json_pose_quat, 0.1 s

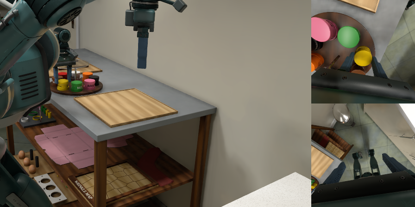R 413 -55 1168, 0 0 -100, 0 -100 0, 110. L 46 651 877, 0 0 -100, -80 -60 0, 50. Base. Camera 419 -917 1368, 4 94 -35, 100 -2 6
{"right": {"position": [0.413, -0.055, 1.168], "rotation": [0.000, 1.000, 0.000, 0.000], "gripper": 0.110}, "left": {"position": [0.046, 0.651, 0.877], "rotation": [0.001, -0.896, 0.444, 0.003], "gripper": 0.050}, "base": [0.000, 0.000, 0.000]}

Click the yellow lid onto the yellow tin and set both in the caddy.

{"left": {"position": [0.046, 0.651, 0.875], "gripper": 0.060}}
